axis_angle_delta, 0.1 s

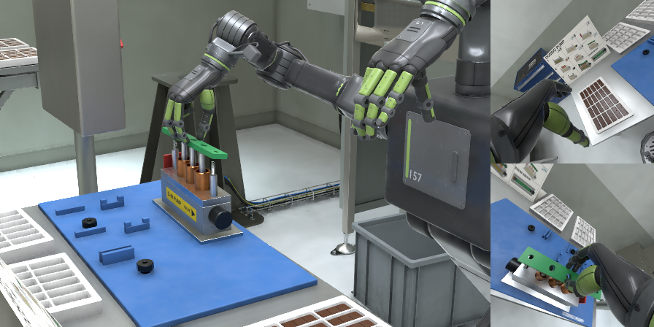R 413 -345 188, 3 0 -100, 100 -3 3, 19, tips 14 29 124, 24 63 125, 6 64 124, -10 43 56, -22 42 51. L 372 208 343, 0 0 -100, -100 0 0, 96, tips 15 12 123, 21 -106 124, 4 -106 125, -13 -107 122, -28 -104 102. Base. Camera 1031 991 625, -46 -83 -32, -87 49 -1

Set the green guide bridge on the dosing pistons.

right position: 0.2 -0.2 -0.2; rotation: 0.01 -0.93 -0.37 6.8; gripper: 0.5; thumb: 0.4 1.7 -0.5; index: -0.2 -0.8 -0.2; middle: 0.0 -0.6 -0.2; ring: 0.0 -0.1 0.0; little: 0.1 -0.1 0.1
left position: 0.0 0.0 0.0
base: 0.0 0.0 0.0
